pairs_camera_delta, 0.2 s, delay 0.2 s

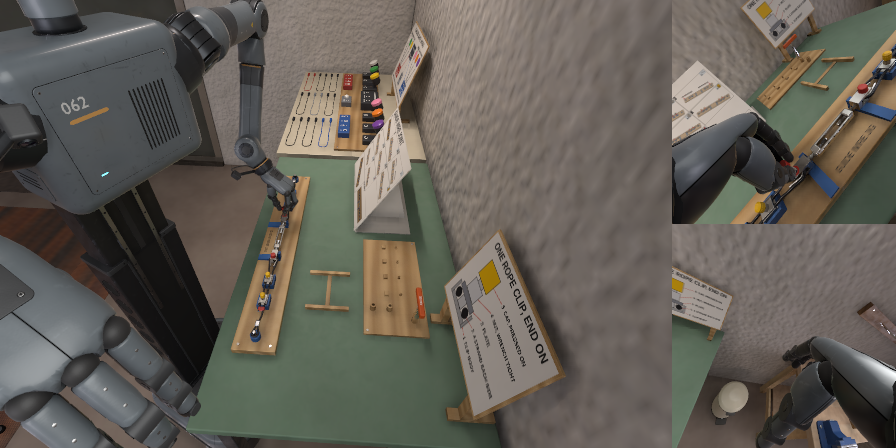R -168 118 254, -2 73 68, 88 33 -34, 96, tips 17 -13 122, 29 106 123, 6 107 125, -18 107 121. L -176 -54 1097, -1 73 68, -95 -23 23, 7, tips 17 -35 123, 24 -56 125, 6 -60 125, -13 -41 60. Base. Camera 794, 2 -73 -68

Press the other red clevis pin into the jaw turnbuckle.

R: position x=+0 y=+0 z=+0 | L: position x=+0 y=+2 z=+2 grip=-7 thumb thumb_x=+0 thumb_y=-4 thumb_z=-1 index index_x=+0 index_y=+2 index_z=-1 middle middle_x=+0 middle_y=+2 middle_z=-2 ring ring_x=+0 ring_y=-1 ring_z=-1 | base forward=+0 left=+0 turn_left=+0.0
